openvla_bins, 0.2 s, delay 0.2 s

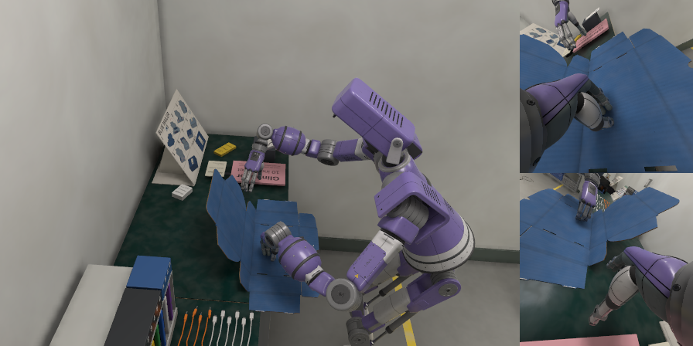R -23 44 2032, -9 86 50, -38 43 -82, 96, tips 15 -12 123, 21 104 125, 4 106 125, -13 106 122. L 46 303 1769, -3 82 57, 21 57 -80, 13, tips 13 -31 125, 21 -59 125, 4 -59 125, -12 -60 121. Base. Camera 2065, 4 -81 -58

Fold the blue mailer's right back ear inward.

114 150 125 129 152 142 201 128 128 128 128 127 128 128 128 128 128 123 127 128 128 128 128 128 128 37 129 127 128 128 128 128 128 128 128 128 128 128 128 128 128
